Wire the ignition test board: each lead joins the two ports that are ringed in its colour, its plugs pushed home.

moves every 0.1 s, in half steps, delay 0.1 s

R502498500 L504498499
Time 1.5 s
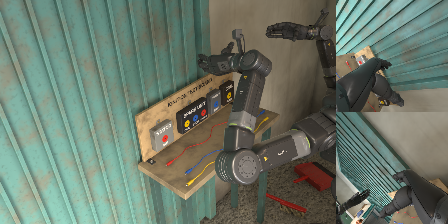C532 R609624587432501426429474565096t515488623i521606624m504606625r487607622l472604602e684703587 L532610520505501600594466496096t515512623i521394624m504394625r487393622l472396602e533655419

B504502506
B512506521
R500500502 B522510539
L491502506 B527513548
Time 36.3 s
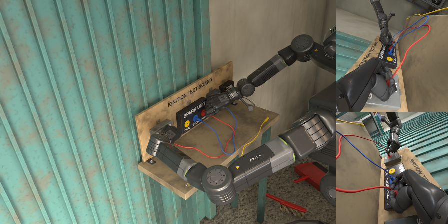C532 R527715581443579522427462443000t517537606i520552608m506545562r490544555l478542550e638647597 L482715535480577561433534434000t518462606i519447608m506455563r490457556l478458551e522685434

hold
hold
hold
R497494513 L497498505
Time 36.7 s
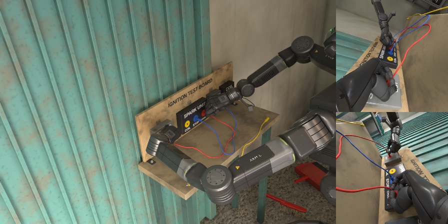C532 R527715581443579522427462443000t517537606i520552608m506545562r490544555l478542550e638648597 L482715535480577561433534434000t518462605i519448608m506455563r490457556l478458551e522685434

R500496508 L498498502
R502496502 L502498500
R506498499 L505498497
R508498498e502494500 L507496496
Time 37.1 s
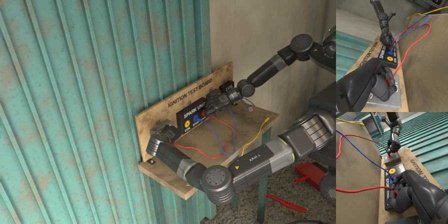C532 R527715581442578523427462444000t517538606i520552608m506545562r490544555l478542550e637644595 L482716535479577561433534434000t518462606i519448608m506455563r490457556l478458551e522684433

R509498496e502498502 L507496496
Rt502510495i501490494e502500502 Lt501492497i502508496m500500499
Rt502509495i501491494 L505496497t501495498i501505497
Rt502510495i501490494
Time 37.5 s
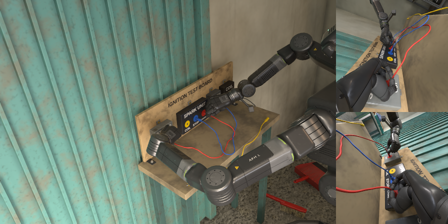C532 R527715581442578523426462444000t517538606i520553609m506545562r490544555l478542550e637643596 L482715535479577561433534434000t518462606i521448608m506455562r490457556l478458551e522684432

Rt502511494i501489493 Lt500494497i498506497
Rt502512493i501489492 Lt501495498i500505497
Lt501494497i501506496
Ri502488492 Lt501493496i501507495
R503496497t502510494i501490493m500500501r500499501l500499501 Lt501494497i501505496m500500501r500500501
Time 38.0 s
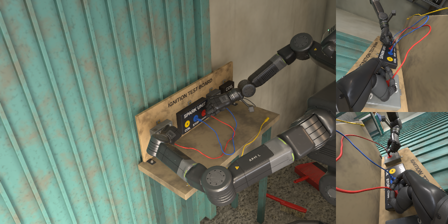C532 R527716581442579523426462444000t516538606i519553609m506545562r490544555l478542550e637643596 L482716534479577561433534434000t517462606i520448608m506455562r490457556l478458551e522684432

R502496500t502503497i500499496m500499505r500498504 L502496502t500500499i499499498m500501505r500501502l501501503
Rt501494500i498509499m500498508r500498508l501497505 Lt500507500i498491499m500500508r500502505l501502507
Rt501490501i497513499m500500507r500498506l501498508 Lt500510502i498487500m500501510r500502509l500502505
R507490496t501489503i498512500m500500506 L503494497t500510502i497488500r500502507l500501503
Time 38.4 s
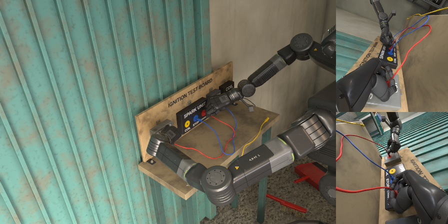C532 R527715580442579522427462444003t518534606i518560607m506543570r490541562l479539555e637644596 L482715535480577561433534434004t518467606i519440607m506456570r490459561l479460556e522684432

R515482495t500494500i499507500m500500502r500500502e508482500 L504488491t500505500i498494500m500500505l500500502
R527470492498502498500i499502500m500500504r500500502l500500502e517470502 L506480482498494500500t500501499r500500502
R541460493493502495500t500501499e533462509 L513474475494482501500
R550458495488496492500i500499500m500500502r500500502 L516472470492474502500l501500501
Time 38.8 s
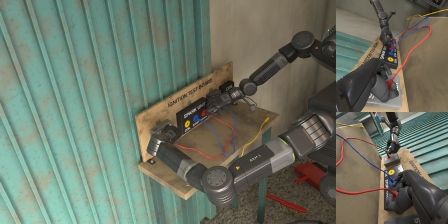C532 R532711579443580521426462445012t518528606i517566607m506543574r490541564l478539559e641638596 L483713532476578558437533430011t518472607i517434607m507456574r490460566l478460558e523681427

R553466498481486490500 L519476467490474500500
R554474511481480488500 L517480467490474500500
R563480527484476483500 L521482465490472500500l500500501
R574482529490474482500 L523484458488470503500
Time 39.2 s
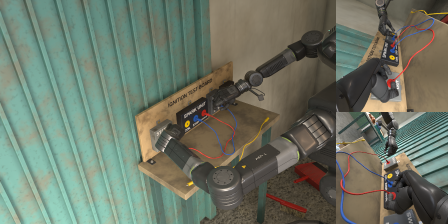C532 R541706579448585508428461442011t518528606i517566607m506543574r490541566l479539560e658655608 L485709525467581549449528419011t518472607i517434607m507456575r490459566l479460559e527670417

R583482525499478478500 L528486449488466501500
R587486522510484473500 L529490444488464501500
R584490518520496471500 L529494444488464501500
R580498517525508472500e538416496 L528498451488468501500
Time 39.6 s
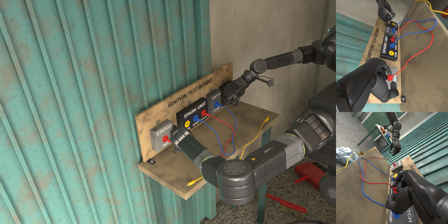C532 R558703584462592503431474432011t518528606i517566607m506543574r490541566l479539560e669654610 L490708515457584533469520407011t518472607i517434607m507456575r490459566l478460559e534655407

R571500515525516476500e532404487 L527502455488470501500e528440479
R564502510524522480500e522404481 L528506459490472500500
R555506506523528483500 L524508462490472500500
R550508503520532487500 L521508465492474502500
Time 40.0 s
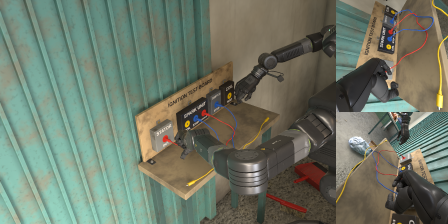C532 R572704588478595523421497439011t518528606i517566607m506543574r490541566l479539560e674635607 L495709505451586517489513401011t518472607i517434607m507456575r490459566l478460559e539644404

R546510502516536490500e503436475 L517508467492476502500
R543514501513536493500e501468485 L518510471492478502500
R537514500511538493500e500496498 L517510476492478500500
R533516501511540495500 L516512478492478500500
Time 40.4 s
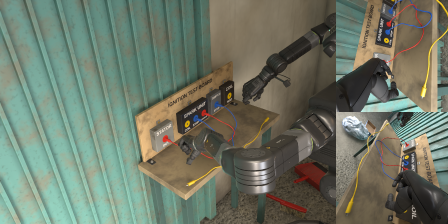C532 R581707589492592537409508459011t518529606i517566607m506543574r490541566l479539560e674627604 L498711498449586504505507400011t518472607i517434607m507456575r490459566l478460559e541644401

R529516500510540498500 L514512479492480500500
R528518498510540498500 L514514479492482502500
R528518498508540498500 L512514481494482501500
R528520498508540500500 L513514483494482501500
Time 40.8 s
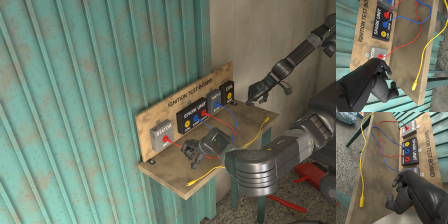C532 R588710589505590544402512486011t518529606i517566607m506543574r490541566l479539560e671628604 L501714493449586492518502402011t518472607i517434607m507456575r490459566l478460559e541645401

R526522496508538500500 L511514485494484501500
R524524497508538500500e458508495 L511516487494484499500
R524526497509540502500e453506492 L510516488494484499500
R522524499509538504500 L508516490494484501500
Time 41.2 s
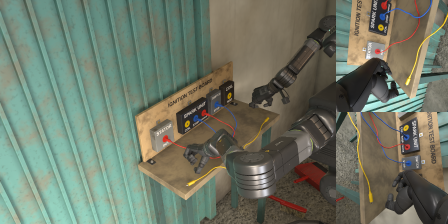C532 R593715588517587546402512514011t518529606i517566607m506543574r490541566l479539560e664630603 L503717490450585483530499405011t518472607i517434607m507456575r490459566l478460559e540648402

R524526497509538504500 L508518492492484502500
R522524497509538504500 L507516492492484502500
R520524496510538506500 L507516492494484501500
R518524496510538506500 L507518492494484501500
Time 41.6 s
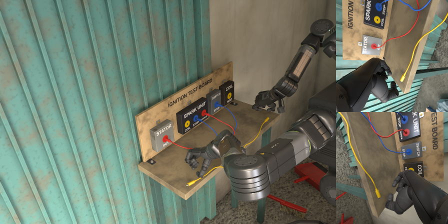C532 R598720588526585546409507540011t518529606i517566607m506543574r490541566l479539560e655635602 L504721488452584474540495409011t518472607i517434607m507456575r490459566l478460559e537652404

R518526496512538508500 L505520495494484499500
R514526497512536508500e450530488 L505520497494486499500
R512522497510530506500e459526489 L504516499
R508516498507524505500e467520489 L504512499
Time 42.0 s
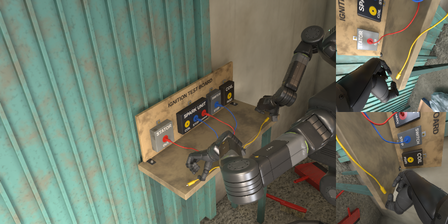C532 R600725587533583544421499562011t518529606i517566607m506543574r490541566l479539560e646641600 L505725486455583466549491414011t518472607i517434607m507456575r490459566l478460559e533657407

R508510500505516503500e477514491 L502508500
R506506499503510503500
L502500502
hold
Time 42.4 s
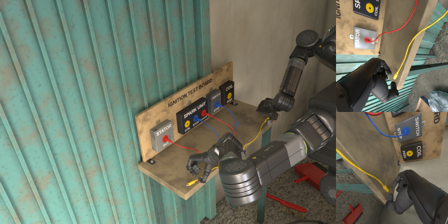C532 R602727587536583543428495570011t518529606i517566607m506543574r490541566l479539560e643643599 L505727486455583466550491414011t518472607i517434607m507456575r490459566l478460559e533658407

hold
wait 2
R492506502500494500500t499502500i500497500 L497504513507496505500t500497500i500503500
R482514504500486500500t500505498i501495498m500500499r500500499l500500499e501520506 L493512524514494509500t500494498i501505498m500500499r500500499l501500499
R482524504500482500500t500501500i500498500m499500500r500499500l501500500e507536513 L493522524517494511500t500498500i500502500m500501500r500501500l501500500
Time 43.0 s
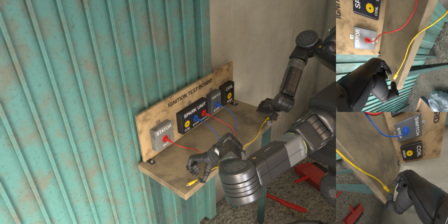C532 R600728587535583544427495568010t517529606i518564608m506543574r490541566l479539560e643644599 L504728488454583468551494414010t518471607i518435607m507456575r490459566l478460559e532660409

R490528502500484500500t501505498i501495498m500500499l500500499e509536514 L495526515517494511500t500495498i501505498m500500499r500500499
R498526500t501512495i502489495m500500497r500500498l500500498e499524504 L499524506t501489495i502511495m500500497r500500497l500500498
R500520500t500501500i500498500m500500501r499500500l500499500 L502520502t500500499i500501500m499500500r500499500l500501500
R502510500t499496502i499504502r500500501l500500501 L502510500t500505502i499496503m500500501r500500501
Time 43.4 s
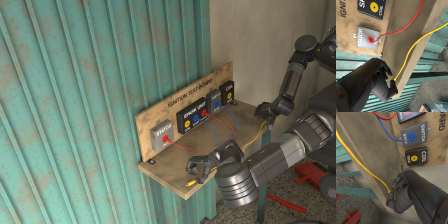C532 R598733587531583547421495561000t518538603i519556604m506543572r490540564l478539558e643650601 L503733491451583473554505416000t518462603i519444604m507456572r490460564l479460558e531663410

Rm500500502r500500502 Lm500500502l500500502
hold
hold
hold
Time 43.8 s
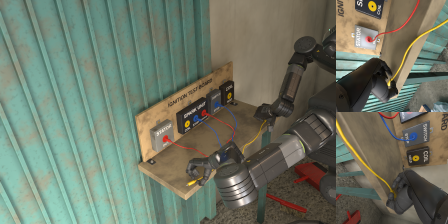C532 R598734587531583547421495561006t517531606i518562607m506543574r490540566l478539560e643650601 L503734491451583473554505416007t518469606i518438608m506456574r490460566l479461560e531664411

R502502500t500505500i500496501 L502500502t500495500i501505500
R502504500 L502502500
R502504500i500495500 L502504500i501505500
R502504500i501495500 Li500505500
R502504500i501495500 L502504500t500499500i500505500
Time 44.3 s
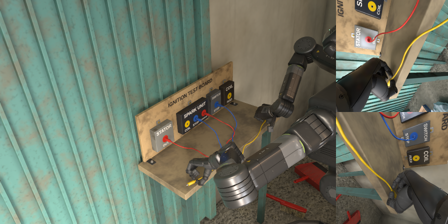C532 R598735587531583547421495561000t517536606i518559608m506543574r490540566l478539560e643651601 L503735491451583474554505416000t518465606i519442608m506456574r490460566l479461560e530664411

Ri501495500 Lt500499500i500505500
Rt500502500i500495500 Lt500498500i501505500
Rt500503500i500495500 Lt500500499i500502499
Rt500499500i500499500 Lt501495497i501506496m500500498r500500498l500500498
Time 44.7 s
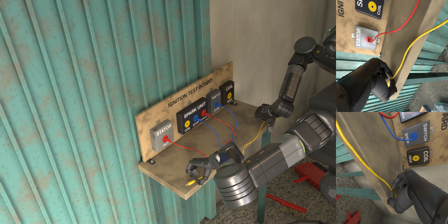C532 R598735588531583547421494561000t517537607i519555608m506543574r490540566l478539560e643651601 L503735491450583474554506416000t517464607i519445608m506456574r490460566l479461560e530664411

Rt501504497i501495497m500501499r500500499l501500499 Lt501490495i502510494m500500497r500500497l501500497
Rt502509495i502491495m500500497r500500497l501500497 Lt501489495i502511494m500500497
R504498499t502511494i502488494m500500497 L504494499m500500497r500500497l501499497
R504488499m500500497r500500497 L504480501m500500497r500500497
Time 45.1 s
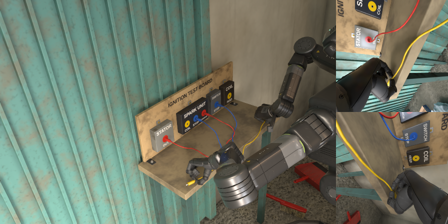C532 R598735588531583547421494561000t517537606i519555608m506543572r490540564l479539558e643651601 L503735491451583474554505416000t517462605i520447607m507456571r490460563l479461557e530664411

R502478502498492500500m500500497r500500497l501500498 L505464505500506500500i501510494m500500497l500500498
R499468504497482505500t502510495i500490494m500500497r500500497l501500498 L505452513504516499500t501494497i499507496m500500497r500500497l500500498
R496462509497472507500t502507497i499493495m500500497r500500497l500500498 L509446521506526499500t501496498i500505498m500500497l500500498
R494462511495464507500t501505498i499495496m500500497r500500497l500500498 L511444530507532496500m500500497r500499497l500499498
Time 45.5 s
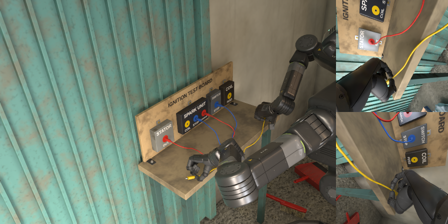C532 R597730588524584549415494553000t516538606i519553608m506543568r491540561l479539555e649646603 L504727493449584480546506411000t517463606i519447608m507456567r490460560l479460554e533658408

R491462514496462509500t502505498i501495497m500500497l500500498e563460515 L513446538509536494500m500500497r500499497l500499498
R487464517494460510500t502506498m500500497r500501497l500501498e573474516 L515448548509538494500m500500497l500499498
R482468518496462509500t502505498l500501498e579492521 L516452554509536496500t501494497i500506496m500499498r500499498l500499498
R480470523496462509500t502506497i501494496m500501498e585504522 L517456560509536496500t501495498i500505497
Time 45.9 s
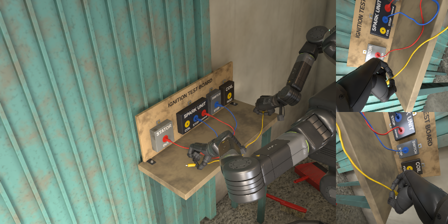C532 R594724591508586550406491532000t517538606i520553609m506543565r491540558l479540553e663640607 L506718501449586495525510404000t517463606i520447608m507456564r490459557l478459552e535654405

R479474525494460510500t502507497i501493496r499501499l500501499e586508518 L519462566509536494500m500499499r500499499
R479478527494460510500t502508496i501492495m500501499l500501499e579516513 L520468569507536494500r499498499
R478480530496462509500t502509495i501491494m500501499r499501499e572518511 L520470573507536496500
R475484528495462507500t502510495i500490493r500502499 L518478574509538496500
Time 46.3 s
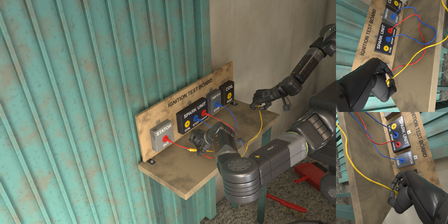C532 R588719596488588546401485502000t517538606i521553609m506545563r490541557l478541551e679643610 L510711517454588514498515401000t517463606i519447608m507455562r490457556l478458551e531660409

R472478531496460509500t502511494i500489492 L516478574509538496500
R475488528494460510500 L518490572509536494500i501506497
R476490530494462510500 L516492572509536496500i501505497
R474492530494462510500 L514496573509536496500
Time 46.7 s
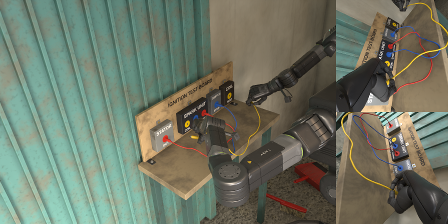C532 R582716602471588538405479477000t517538606i520553608m506545562r490543556l478541551e686642609 L513708533463588531474522406000t517463606i519447608m507455562r490457555l478458551e526670418

R474494528494462510500 L511502567507536496500
R474494528494460510500 L508508564507538496500
R475496526496460509500 L504514556507538496500
R477498524496460509500 L501520549509536496500i501506497
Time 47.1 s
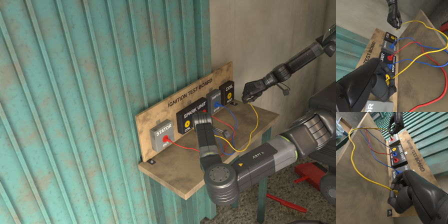C532 R576715607459587527414473456000t517538606i520553608m506545562r490543556l478541551e681638608 L515709545473587542455527415000t517463606i519447608m507455562r490457555l478458551e522680430

R480502521496464509500e468512503 L498524539509534496500t502493497i502507496
R484504518495466507500e470526505 L497526531507532496500t501494498i501506497e496536546
R489502513495474505500e479528505 L497522521505526497500i501505497
R493500508497482505500t502509495i501490494e489524505 L497512513504516499500
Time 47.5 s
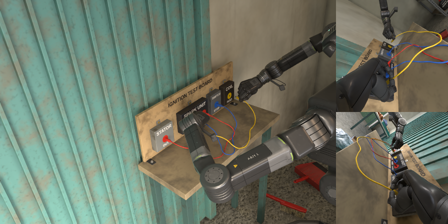C532 R571716611449585512430467436000t517538606i520553608m506545562r490543556l478541551e675642609 L514715554488585551437533430000t517463606i519447608m507455562r490457555l478458551e521688439

R498500502498490502500t502506497i500493496l500501500e493518504 L501508504502508500500
Rt501505498i500494497 L502502500
Rt502505498 L500500498500502500500
L500498500
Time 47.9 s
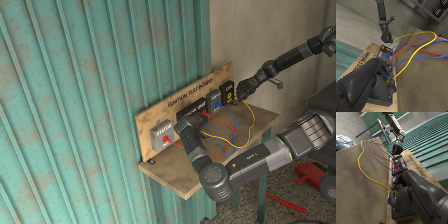C532 R571716611448585509434466433000t516538606i519553609m506545562r490543556l478542551e675644610 L514716554490585552434534433000t517463607i520447608m507455562r490457555l478458551e521689441

hold
hold
hold
hold
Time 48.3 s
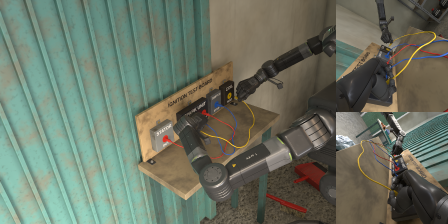C532 R571716611448585509434466433000t517538606i519553609m506545562r490543556l478542551e675644609 L514716554491585553434534433000t517463607i520447608m507455562r490457555l478458551e521689441

R491502506493508497500e492512502 L493496508497490495500
R481504515489516494500e482516502 L487496517492480490500
R477506517489514494500e480516500 L484496522492484490500
R483500516 L485496518
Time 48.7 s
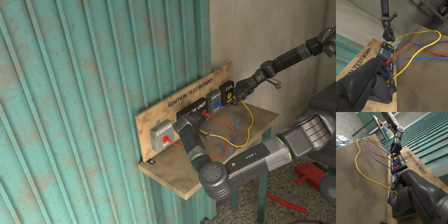C532 R567717614451587508428465440000t517538606i519553609m506545562r490543556l478542551e672646610 L511716557491587548442535426000t517463607i520447608m507455562r490457555l478458551e521689444

R490498510 L490498510
R495498507 L493498508
R495498505 L495496507
R495496505502502502500 L495496507502498502500
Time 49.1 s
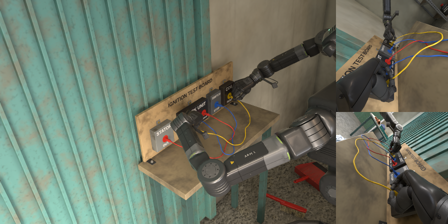C532 R565717616451587507428464441000t517538606i519553609m506545562r490543556l478542551e670647610 L509716559491587548442535426000t517463607i520447608m507455562r490457555l478458551e520689447

R497496505505504505500 L497498505506496507500
R501494506510506510500 L498498502510494510500
R502492508513506513500t501506497i501494496 L496496501513494513500t502493497i501507496
R502490508514506515500t502507496i502493495 L496494501514492515500t502492496i501508495
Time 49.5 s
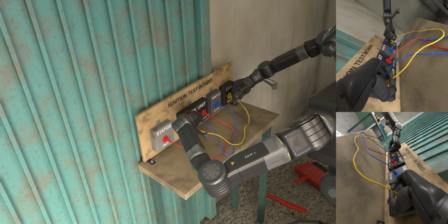C532 R565717617446583515428464441000t517537606i519553609m506545562r490543556l478542551e673649610 L509716560484583553442536427000t517463607i520447608m507455562r490457555l478458551e521690444

R500490508513506513500t502509496i502492495 L495494503513492513500t502491495i501509494
R500492508511506512500t502510495i502491494 L497494503511494512500t501490495i500510494
Ri501490493 Lt501489494i501511493
R499496504503502503500t501512494i501489493 Lt502488494
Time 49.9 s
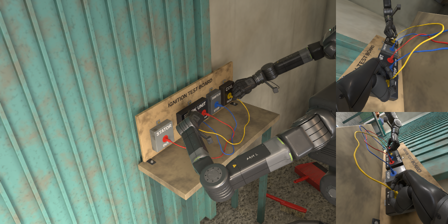C532 R565716617441578521429462441000t518538606i520553609m506545562r490543556l478542551e678653611 L508716560477579557443536427000t518463606i520447608m507455562r490457555l478458551e522691442

R497494507
hold
hold
L492496502
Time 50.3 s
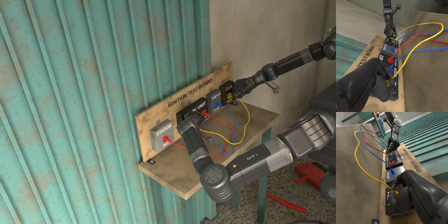C532 R565716617441578521429462441000t517538606i519553609m506545562r490543556l478542551e678653611 L508716560477579557442536427000t517463606i519447609m507455562r490457555l478458551e522691442

R498494511 L489496505
R495494513 L487494507
R491494516 L486494509
R489496517 L484494512
